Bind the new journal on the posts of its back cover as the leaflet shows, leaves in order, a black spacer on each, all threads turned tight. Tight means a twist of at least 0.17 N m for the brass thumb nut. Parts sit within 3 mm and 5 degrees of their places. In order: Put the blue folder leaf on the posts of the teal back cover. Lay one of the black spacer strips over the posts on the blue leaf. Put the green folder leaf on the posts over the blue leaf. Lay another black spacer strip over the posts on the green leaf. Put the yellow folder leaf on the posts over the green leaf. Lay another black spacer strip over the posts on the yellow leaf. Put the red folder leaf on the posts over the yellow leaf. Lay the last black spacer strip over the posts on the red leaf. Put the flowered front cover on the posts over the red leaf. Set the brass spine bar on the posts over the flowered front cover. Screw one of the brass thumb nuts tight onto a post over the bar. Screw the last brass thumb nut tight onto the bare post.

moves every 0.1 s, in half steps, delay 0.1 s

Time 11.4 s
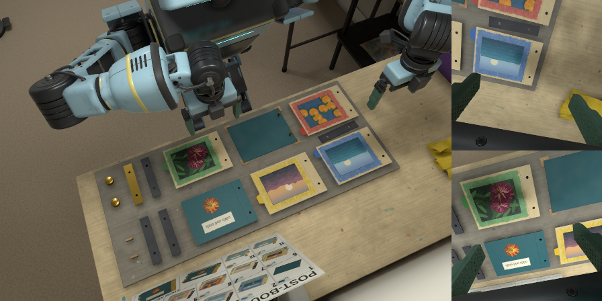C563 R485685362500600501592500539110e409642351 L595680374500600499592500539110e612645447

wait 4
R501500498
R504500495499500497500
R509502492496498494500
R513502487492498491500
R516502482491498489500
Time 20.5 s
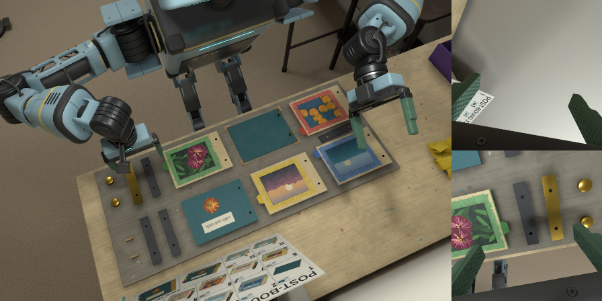C563 R432707346500600500408500460110e361668372 L574660333505521402545412484110e615649452

L480448489468540468500
L496454494468536468500
L502460501470534469500
L499470508472534465500
L485482518472536459500
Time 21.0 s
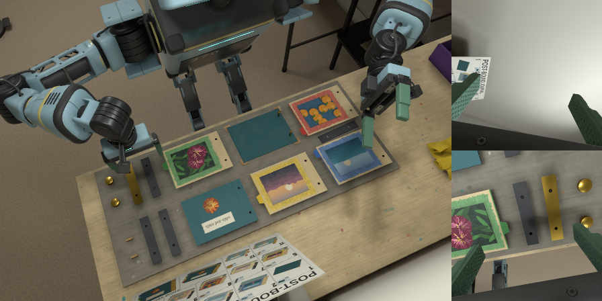C563 R432707346500600500408500460110e361668372 L570647332472496404512401500110e618655455

L468496527474538451500
L450510536475540443500
L435526544474544439500e503512499
L430544550477548435500e502514494
L435560556478548434500e501514492
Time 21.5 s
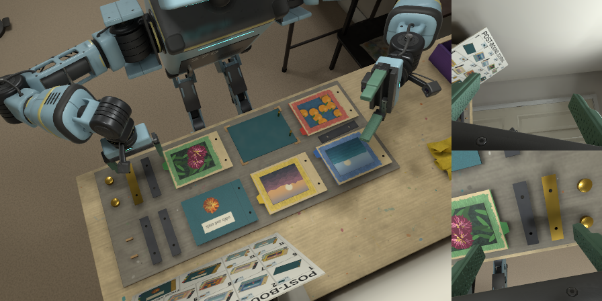C563 R432707346500600500408500460110e361668372 L558650342436499423467410528110e619659456

L444572559480548432500e501514492
L459580558482546433500e499512489
L477584556486544436500e499506491
L493588552489544437500e499504491
L509586549491542438500e499506491
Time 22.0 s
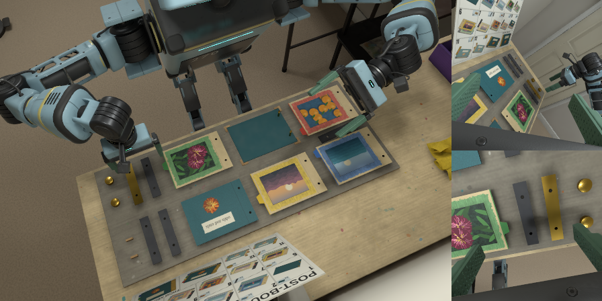C563 R432707346500600500408500460110e361668372 L547671357419536453441449562110e619662454

L523584546493538441500e499508491
L532580542496534444500e500510494
L542570539499532445500e499506491
L550566534503530448500e499506491
L556556529502528450500e498502493
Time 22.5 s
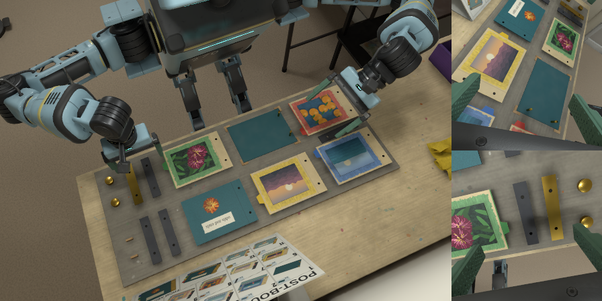C563 R432707346500600500408500460110e361668372 L556693369438574476448484584110e619665453

L558548528503526454500e499504496
L559538526506522458500e498502493
L558532522507518460500e499506491
L557526519508516465500e498504493
L553520518506514468500e499504496
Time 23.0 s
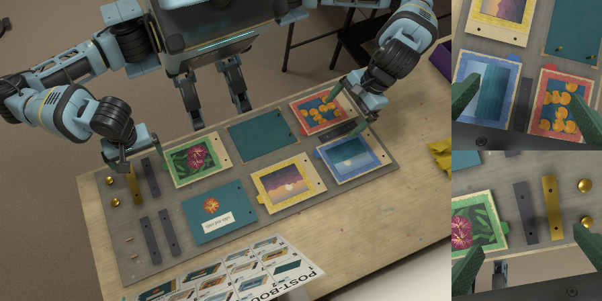C563 R432707346500600500408500460110e361668372 L572704376469594489463498593110e619666451

L549514517506512470500e498504493
L544508515507510473500e498502493
L538508513508508477500e498502493
L530504510506506483500e499504496
L525502508503504484500
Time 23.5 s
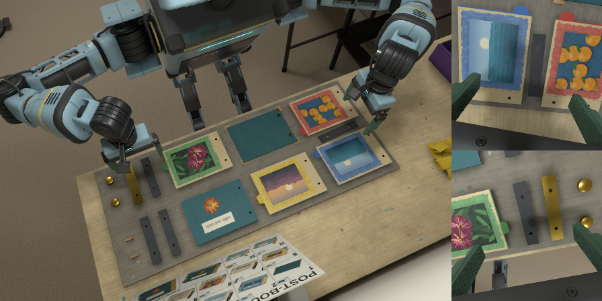C563 R432707346500600500408500460110e361668372 L584707380492600498473500596110e619667451

L519502506502504488500
L513500504503502492500
L508500503
L504500501501500498500
hold
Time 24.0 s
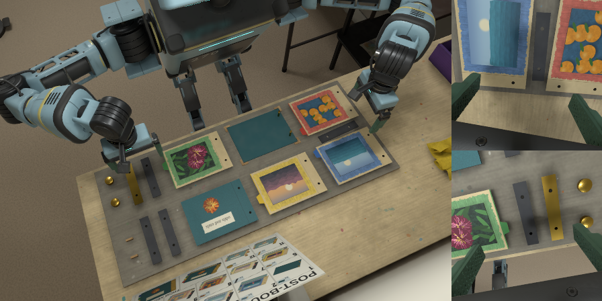C563 R432707346500600500408500460110e361668372 L588707381500600500474500597110e619667451

hold
hold
R500524500500500500460 L506520481500496500500
R500550500500500500460 L515542461500490500500
R501568498500500500462 L521560444500486500500
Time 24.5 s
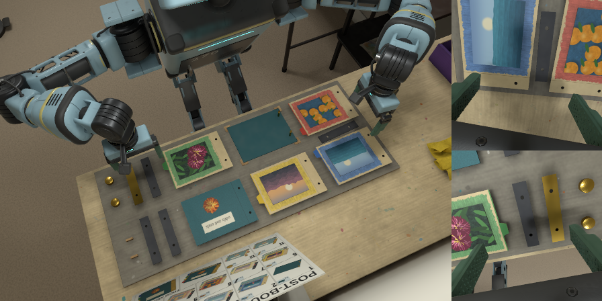C563 R432713346500600500408500460087e360670372 L590712377500600500471500596110e618668448

R501572498 L523564438500484500500
R500562500 L519554449500488500500
R500544500497500501500 L514538465498492499500
R500522500 L508520482498496499500
R500506500
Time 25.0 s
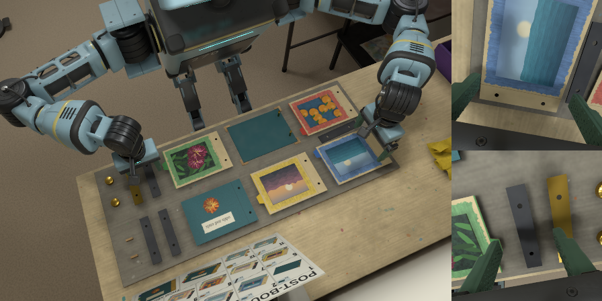C563 R432727346499600499408499460064e360674372 L594724366500600500462500592110e615674440

hold
hold
hold
L496528499500498500491
L494552500501498498500
L496554501
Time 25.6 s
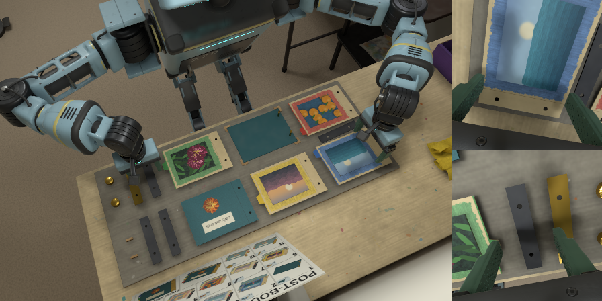C563 R432727346499600499408499460064e360674373 L593730366500600500461500592101e615676440

L498538499
L500522500
L500506500
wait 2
L500500500500500500460
L500500500500500500460
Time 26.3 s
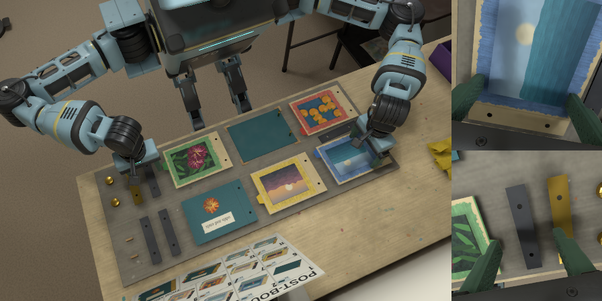C563 R432727346499600499408499460064e360674373 L593735366501600500461500592101e615678439

L500500500500500500460
L500500500500500500490
L500500500500500500490
L500500500500500500490
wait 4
L497470501
L489442503
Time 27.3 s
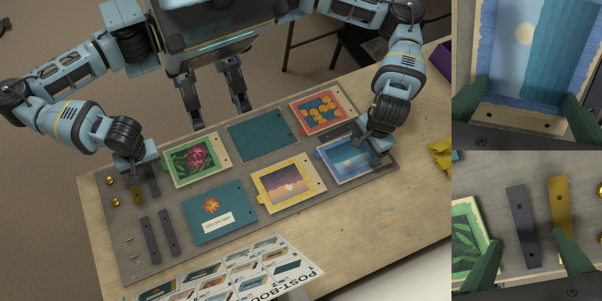C563 R432727346499600499408499460064e360674373 L593733366501600500461500592091e615677439

L456446511
L417468521e495482490
Re499496502 L396486526e491484482
L389496530
L386498531
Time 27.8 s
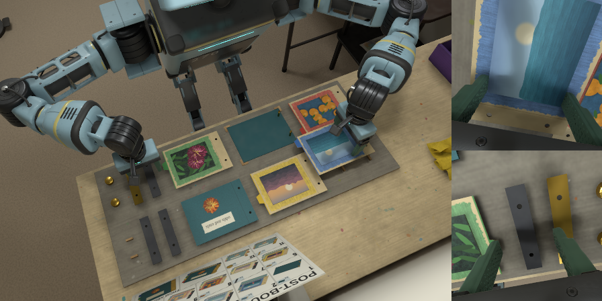C563 R432726346499600499408499460064e360673373 L572724371501600500461501592091e613673436

L386502531
L389500528
L396502526
L419506521
L447508514e479494474
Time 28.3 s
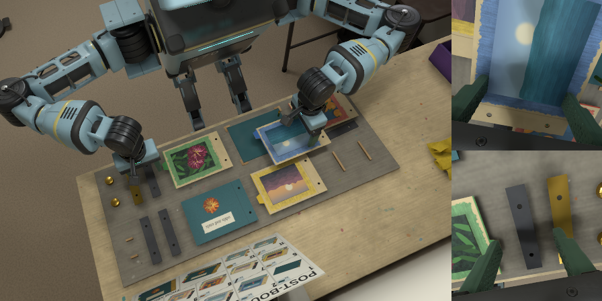C563 R432727346499600499408499460064e360673373 L544725378502600500461501592091e606673424

L475506506e491498489
Le497498497
hold
hold
L478502508
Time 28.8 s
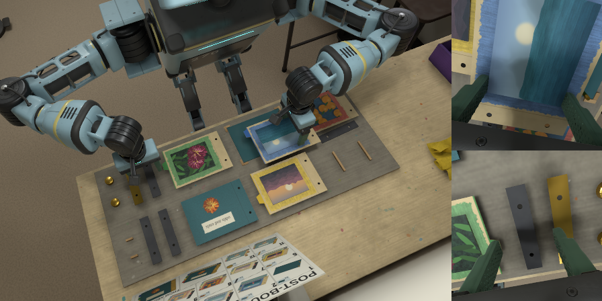C563 R432727346499600499408499460064e360673373 L541726379501600500461500592091e604672422

L457506515
L447508520
L449508521
L451506520
L459506516
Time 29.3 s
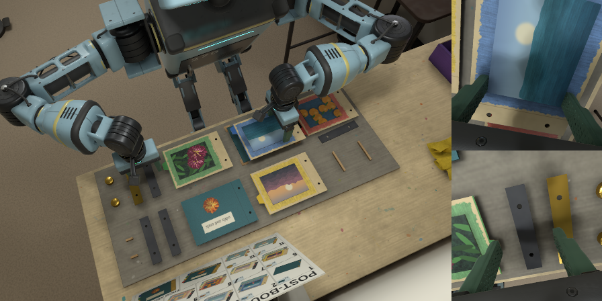C563 R432727346499600499408499460064e360673373 L528728384501600500461501592091e598673415

L476504509
L492500504
hold
L500500500
hold
L504502501
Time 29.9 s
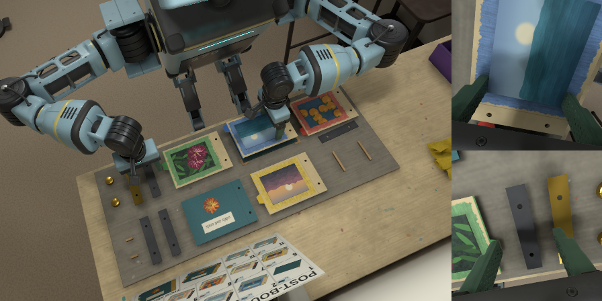C563 R432727346499600499408499460064e360673373 L524728385501600500461501592091e596674413

L508502503
hold
L502502501
L500506500
L500508500
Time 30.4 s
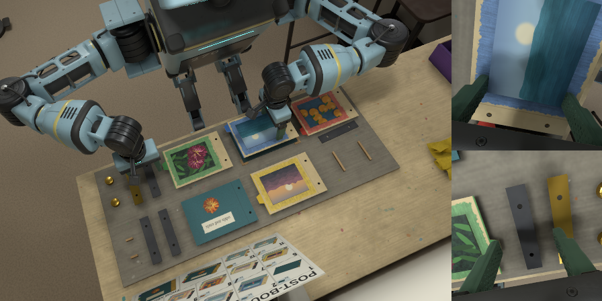C563 R432727346499600499408499460064e360673373 L525729386501600500461501592091e597674414

L500506500
L500502500498500499500
hold
hold
L500504500
